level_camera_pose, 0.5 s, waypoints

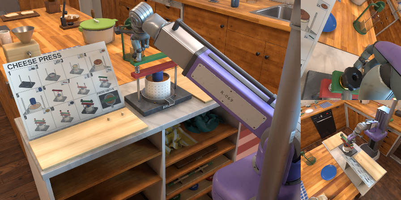R -68 465 1133, 1 100 -1, -15 1 99, 22, tips 15 19 106, 16 77 105, 7 33 79, -8 29 72, -16 30 61. Camera 698, -2 50 86, 100 3 0
R483616533501600499485501599022t500500500i500500500m500500500r500500500l500500500

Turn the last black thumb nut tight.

R483616534501600500401501516018t501503498i500495500m500503508r499502506l499502509
